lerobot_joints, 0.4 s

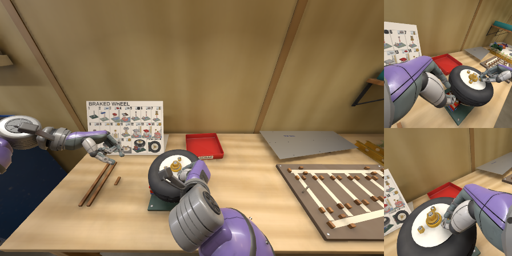R joints 42 8 -53 133 -26 -102 103, 437 30 994, 51 52 -69, 72 -69 0, 0, tips 17 37 123, 17 56 125, 6 45 63, -10 43 56. L joints 63 74 -40 97 128 -62 -4, 453 247 1046, -32 -67 -67, -90 43 0, 9, tips 15 -30 125, 15 -64 125, 6 -44 74, -10 -40 66. Torso joints 455. Base. Head 0 34. Camera 164 0 1359, 83 0 -56, 0 -100 0
{"right_j1.pos": 42.1, "right_j2.pos": 7.8, "right_j3.pos": -52.9, "right_j4.pos": 133.3, "right_j5.pos": -25.9, "right_j6.pos": -101.8, "right_j7.pos": 103.3, "right_grip.pos": 0, "right_thumb_x.pos": 16.8, "right_thumb_y.pos": 37.0, "right_thumb_z.pos": 123.0, "right_index_x.pos": 16.7, "right_index_y.pos": 56.5, "right_index_z.pos": 125.4, "right_middle_x.pos": 6.3, "right_middle_y.pos": 45.1, "right_middle_z.pos": 62.6, "right_ring_x.pos": -10.0, "right_ring_y.pos": 43.1, "right_ring_z.pos": 55.5, "left_j1.pos": 63.5, "left_j2.pos": 73.8, "left_j3.pos": -39.6, "left_j4.pos": 96.5, "left_j5.pos": 128.4, "left_j6.pos": -61.7, "left_j7.pos": -3.6, "left_grip.pos": 9, "left_thumb_x.pos": 14.8, "left_thumb_y.pos": -29.7, "left_thumb_z.pos": 124.5, "left_index_x.pos": 15.1, "left_index_y.pos": -63.8, "left_index_z.pos": 125.0, "left_middle_x.pos": 6.0, "left_middle_y.pos": -43.9, "left_middle_z.pos": 74.4, "left_ring_x.pos": -9.9, "left_ring_y.pos": -40.0, "left_ring_z.pos": 66.0, "t1.pos": 454.5, "forward.pos": 0.0, "left.pos": 0.0, "turn_left.pos": 0.0, "pan.pos": 0.1, "tilt.pos": 34.4}

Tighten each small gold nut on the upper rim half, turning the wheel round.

{"right_j1.pos": 41.9, "right_j2.pos": 8.0, "right_j3.pos": -53.1, "right_j4.pos": 132.6, "right_j5.pos": -25.8, "right_j6.pos": -101.6, "right_j7.pos": 103.4, "right_grip.pos": 12, "right_thumb_x.pos": 13.4, "right_thumb_y.pos": 27.6, "right_thumb_z.pos": 124.2, "right_index_x.pos": 15.1, "right_index_y.pos": 65.9, "right_index_z.pos": 124.8, "right_middle_x.pos": 6.3, "right_middle_y.pos": 44.6, "right_middle_z.pos": 67.4, "right_ring_x.pos": -10.0, "right_ring_y.pos": 40.9, "right_ring_z.pos": 61.3, "left_j1.pos": 63.6, "left_j2.pos": 73.8, "left_j3.pos": -39.6, "left_j4.pos": 96.5, "left_j5.pos": 128.4, "left_j6.pos": -61.8, "left_j7.pos": -3.6, "left_grip.pos": 9, "left_thumb_x.pos": 14.3, "left_thumb_y.pos": -29.1, "left_thumb_z.pos": 124.4, "left_index_x.pos": 14.7, "left_index_y.pos": -64.3, "left_index_z.pos": 125.0, "left_middle_x.pos": 5.8, "left_middle_y.pos": -44.0, "left_middle_z.pos": 74.0, "left_ring_x.pos": -9.9, "left_ring_y.pos": -40.0, "left_ring_z.pos": 66.1, "t1.pos": 454.3, "forward.pos": 0.1, "left.pos": -0.1, "turn_left.pos": 0.0, "pan.pos": 0.0, "tilt.pos": 34.4}
